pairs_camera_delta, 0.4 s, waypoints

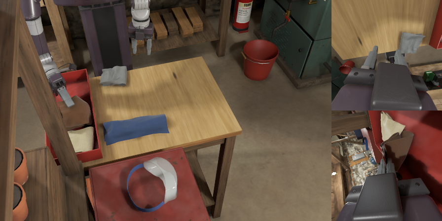R -379 -25 1360, 55 82 -17, -23 35 91, 6. L -100 -254 1452, -2 72 69, -99 -8 6, 50. Base. Camera 1874, -3 -68 -74

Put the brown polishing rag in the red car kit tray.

R: position x=-5 y=-4 z=+55 rotation rx=+5.8 ry=+4.7 rz=+11.0 grip=-3 | L: position x=+0 y=+0 z=+0 | base forward=+0 left=+0 turn_left=+0.0
